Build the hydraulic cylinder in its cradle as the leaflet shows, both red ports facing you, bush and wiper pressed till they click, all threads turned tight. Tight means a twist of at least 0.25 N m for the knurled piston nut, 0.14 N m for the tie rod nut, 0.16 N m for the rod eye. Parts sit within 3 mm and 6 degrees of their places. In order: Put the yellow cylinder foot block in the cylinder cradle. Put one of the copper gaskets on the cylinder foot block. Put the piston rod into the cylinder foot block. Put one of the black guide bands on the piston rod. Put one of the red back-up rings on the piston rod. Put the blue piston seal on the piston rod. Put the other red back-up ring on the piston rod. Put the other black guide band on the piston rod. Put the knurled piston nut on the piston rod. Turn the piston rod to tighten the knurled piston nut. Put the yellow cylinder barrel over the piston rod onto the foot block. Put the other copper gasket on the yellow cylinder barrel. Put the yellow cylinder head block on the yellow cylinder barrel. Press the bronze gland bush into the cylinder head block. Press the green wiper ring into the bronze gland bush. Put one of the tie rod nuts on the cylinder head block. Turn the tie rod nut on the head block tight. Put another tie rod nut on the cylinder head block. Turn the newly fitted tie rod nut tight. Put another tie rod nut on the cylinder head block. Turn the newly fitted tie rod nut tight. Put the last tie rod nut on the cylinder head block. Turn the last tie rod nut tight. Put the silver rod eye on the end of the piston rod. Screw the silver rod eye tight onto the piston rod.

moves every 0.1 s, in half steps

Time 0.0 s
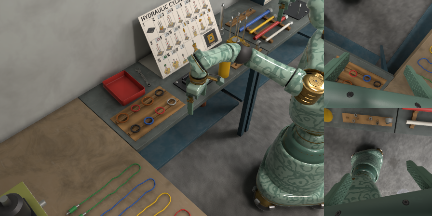C547 R646740626500600501549499587110e695714671 L527749486500600500450500413110e576722531

L501498499
R501492499 L501492499
R504478498e511472494 L504478498e503486494
R506462497501500501500e521450489 L504460498501500501500e507474490
R507448495e518442487 L506448497e508462486
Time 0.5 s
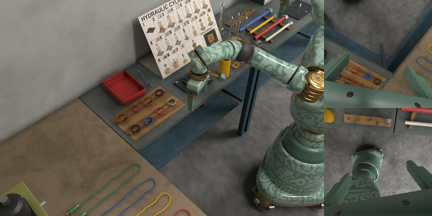C547 R647733626499600501549499587110e698708669 L528743485499600501450500413110e577718529

R503448497e512446487 L503450497e508460486
R497458500e511454491 L497458500e507464487
R497464503e510458493 L497464503e505470488
R499468501e511460494 L500468500e507474490
R500480500e508468497 L500482500e504484493
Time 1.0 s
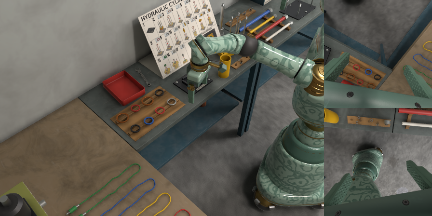C547 R647723626499600501549499587110e701695667 L527732485499600501450500413110e579709526

R500494500499500499500e504486498 L499496501499500499500e500498497
R499500501
hold
hold
hold
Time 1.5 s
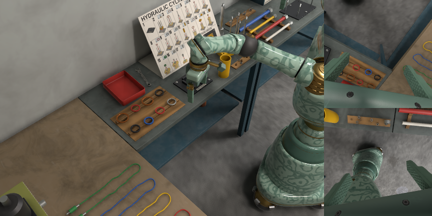C547 R646723626500600500549500587110e701693666 L527732486500600500450500413110e579709525

B500501500
B502503500
B505506501
B508510502
B510513502
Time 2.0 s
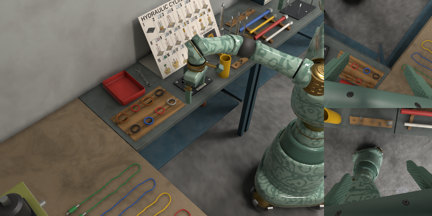C547 R642723625500600500549500587110e698693665 L524732484500600500451500413110e576709524

B512516502
B514519503
B516521503
B518524504
B520527504
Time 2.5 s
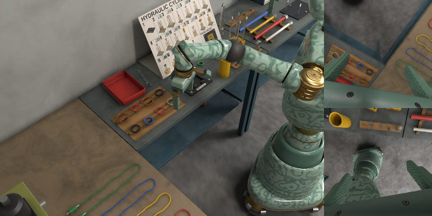C547 R628723618500600500548500588110e684693660 L511732476500600500452500412110e564709517

B521529504
L500500497 B522530505
B524531505
B525533505
B525534505
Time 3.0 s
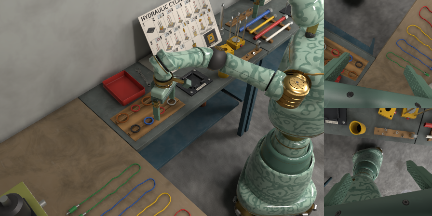C547 R607723608500600500546500589110e662693651 L492732464500600500453500412110e545709506

B526535505
B526535505
B526535505
B526534505
B525533505
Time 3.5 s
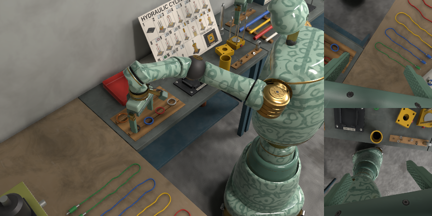C547 R583723597500600501544499590110e638693641 L472732450500600500455500411110e524709494

B524533505
B524532505
B523530505
R500500500 B521527504
B519526504
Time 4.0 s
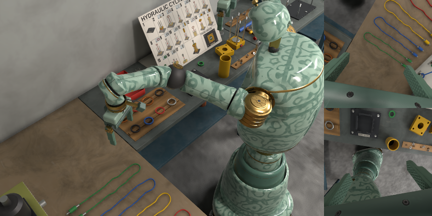C547 R563723587500600501543499590110e617693631 L454732438500600500457500410110e505709482

B517523504
B515521503
B514518503
B512515502
B509512502
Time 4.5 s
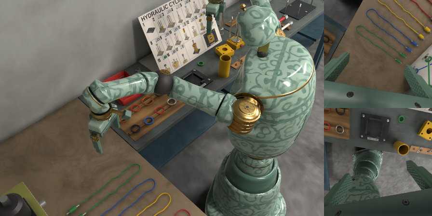C547 R551723580500600501542499591110e604693625 L444732430500600500458500409110e493709474

B506509501
B504505501
hold
hold
hold
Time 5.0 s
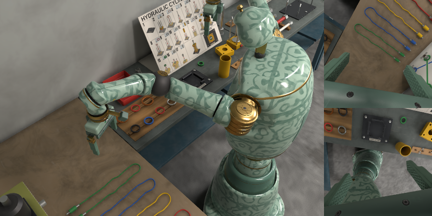C547 R549723579500600501542500591110e600693623 L442732429500600500458500409110e491709473

hold
hold
hold
hold
hold
B500500505
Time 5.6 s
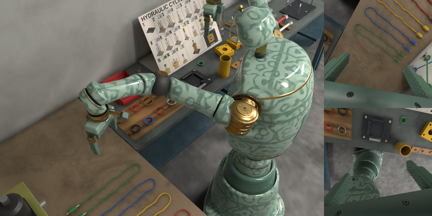C547 R549723579500600501542500591110e600693624 L442732429500600500458500409110e491709473

B502499519
B504497537
B504496547
B504497547
B503498535
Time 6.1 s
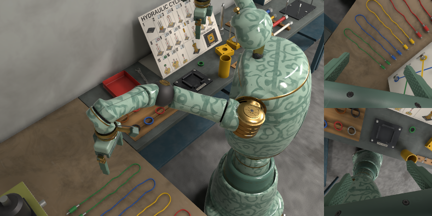C547 R536723572500600501528499596110e582693624 L452732408500600500472500404110e493709460

B502499517
hold
hold
hold
hold
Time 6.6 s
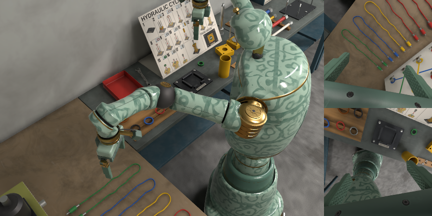C547 R534723572500600501527500596110e578693624 L453732406500600500473500404110e493709457

hold
hold
R509512519500516503500
R519526545500534503500
R528542570500554506500
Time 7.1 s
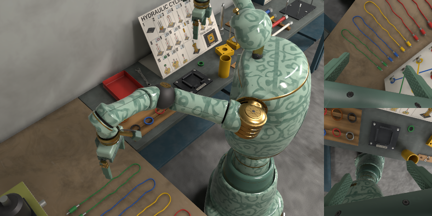C547 R537727578498600501543500590110e582697626 L453732406500600500473500404110e493709457

R536552588498570509500
R541556595498576509500
R544558597496578507500
R546554597495580509500
R552548597495580509500
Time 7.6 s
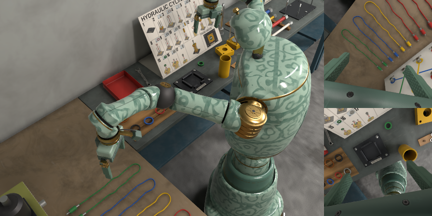C547 R548742604490599500592509538110e610717633 L453732406500600500473500404110e493708457

R561542597493578507500
R565536595492578509500
R569532593490578507500
R573530592490578507500e593534455
R573526592489578509500e589520451
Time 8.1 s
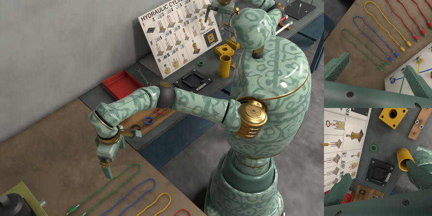C547 R566752630482598501592517465110e637733625 L453732406500600500473500404110e494708457

R575524593486576509500e569512455
R573526595485576508500
R573526595485576508500
R573528595483576509500e523528475
R573528595483576509500
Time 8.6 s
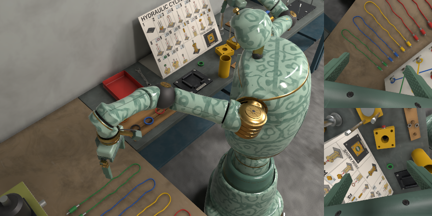C547 R586760656474597500544512411110e650739615 L453732406500600500473500404110e493708457

R570526592482574508500
R567524586482570508500
R552520570485556508500
R535514548490538505500
R518506525496518502500
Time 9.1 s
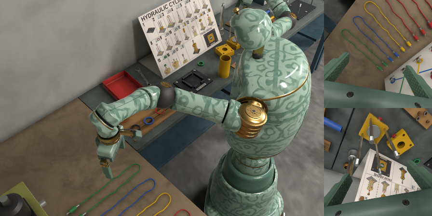C547 R601766674469595501495499400110e650741614 L453732406500600500473500404110e493709457

R506498508500506500500
hold
hold
hold
hold
R503522494501500499500
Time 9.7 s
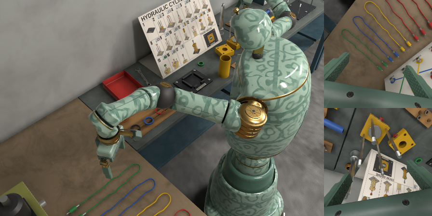C547 R601766674469595502494500400110e650741614 L453732406500600500473500404110e493709457

R507548490503500497500
R505566494
R501572499
R500556500e498534487
R501534499
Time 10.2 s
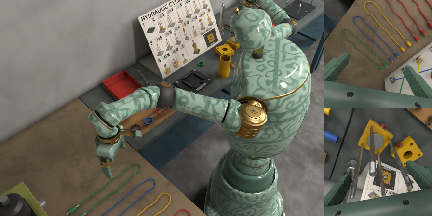C547 R601782673470595503494501400110e652749610 L453732406500600500473500404110e493709457

R501514499
hold
hold
R501500501501500501460
R500500500501500501460
R501498499500500500460
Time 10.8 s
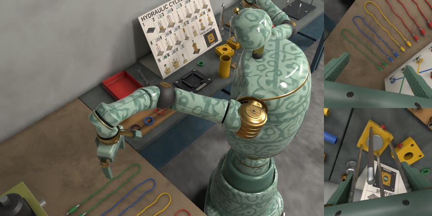C547 R602783673470595503494502400089e652750609 L453732406500600500473500404110e493709457

R501498501500500500490
R500498500500500500490
R500498500500500500490
hold
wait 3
R501472501
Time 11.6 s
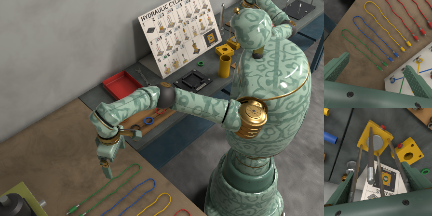C547 R602783673470595503494501400090e652750609 L453732406500600500473500404110e493709457

R497444497
R479424475
R457412447e503486503
R436436422e500508497
R420470410500498503500e493528496
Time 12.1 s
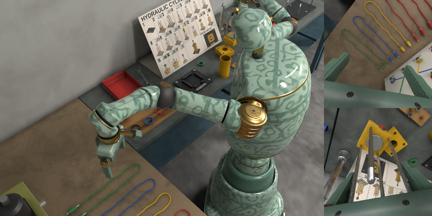C547 R591770661470595504494502400089e652746611 L453732406500600500473500404110e493709457

R415488403e486532501
R417486402e483516509
R418484400e477512517
R418484400
R418486403499496499500
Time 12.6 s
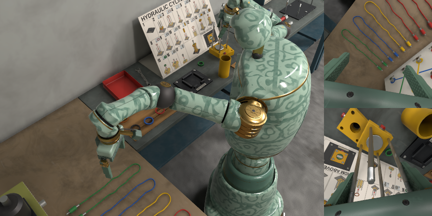C547 R568770635469595502494501400089e646753613 L453732406500600500473500404110e493709457

R420486404
R418488403e448468550
R418490403e440448556
R418494406e436418561
R420496407503498500500e419390559
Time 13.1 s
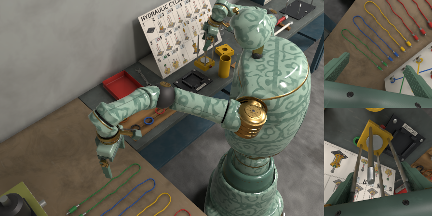C547 R545771609468595501495499400089e632744625 L453732407500600500473500404110e493709457

R421500406e396380554
R423502410e380388539
R439500427503496500500e389414523
R460494452e417442508
R482488475e452470502
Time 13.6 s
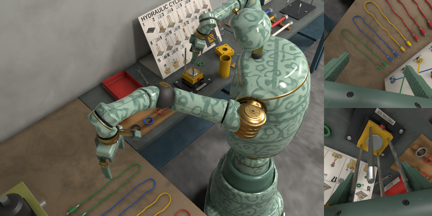C547 R529775590468595500497499400089e606720634 L452732406500600500473500404110e493709457

hold
hold
hold
hold
hold
R503486497
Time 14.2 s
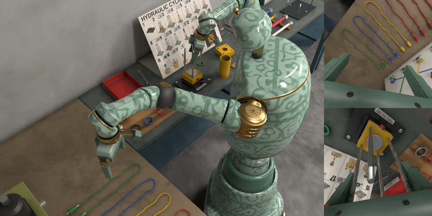C547 R529774590468595501497500400089e604718634 L453732406500600500473500404110e493709457

hold
R503486497
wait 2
R507496495500502500500
R511506494
R511512494
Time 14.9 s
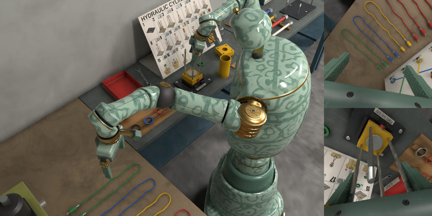C547 R529776590468595501496500400089e604719634 L453732406500600500473500404110e493709457

R507510495500500497500
R504516498
R504522501
R504524501
hold
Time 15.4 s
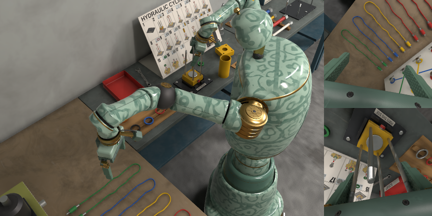C547 R530777589467594503497502400090e604719634 L453732406500600500473500404110e493709457

hold
hold
R502508504
R502492504
R503480503
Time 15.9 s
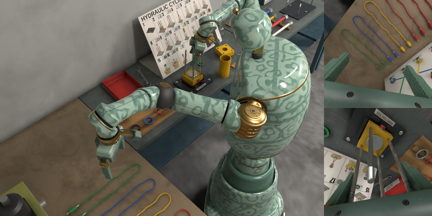C547 R530776590469595501497500400089e604719634 L452733406500600500473500404110e493709457

R504468498
R504468496
hold
hold
hold
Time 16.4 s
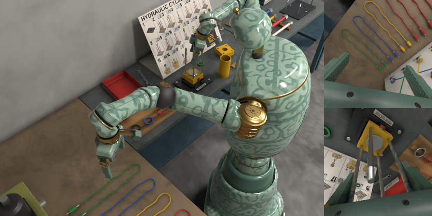C547 R530774590469595501496500400089e604719634 L453732407500600500473500404110e493708457

hold
hold
R503498497
R504510498
R506514500500500497500
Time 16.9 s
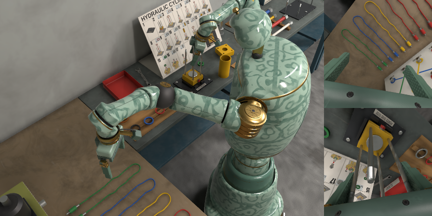C547 R530777589469595501496500400089e604719634 L453732406500600500473500404110e493708457

R504510498
R501512499
R504508498
R504498498
hold
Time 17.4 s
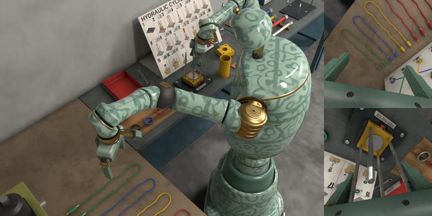C547 R530780589469595501497500400089e604720634 L453732406500600500473500404110e493708457

hold
R501506499499502499520
hold
hold
hold
